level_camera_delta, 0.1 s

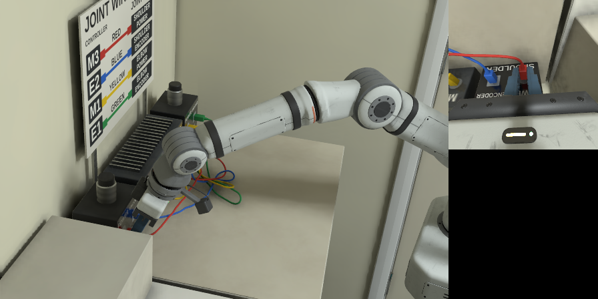R -124 811 1054, -40 91 10, -23 0 -97, 13. Camera 868, 3 50 86, 100 -6 0

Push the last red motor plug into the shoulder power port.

R492500501500500501487
